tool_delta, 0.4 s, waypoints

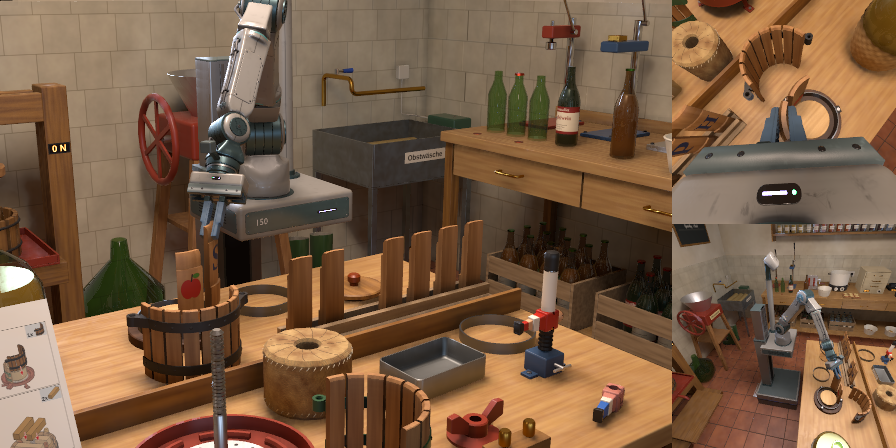R -247 467 1580, -12 78 -61, -98 -2 18, 12. Base. Camera 681, 0 27 96, 100 0 0

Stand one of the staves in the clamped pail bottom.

R499503509507500492488 B500500500
